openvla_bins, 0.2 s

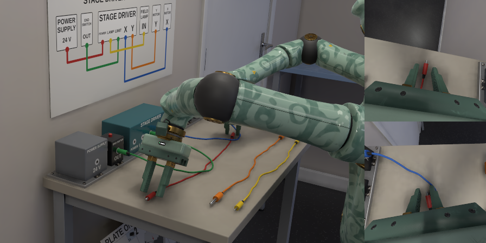R 162 29 1583, 7 66 75, 97 12 -19, 23. L -69 158 1145, -30 94 -14, -87 -21 45, 32. Base. Camera 541, 6 -95 -32

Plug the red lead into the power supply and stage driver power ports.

126 131 118 128 128 128 54 128 131 129 128 128 128 75 128 128 128
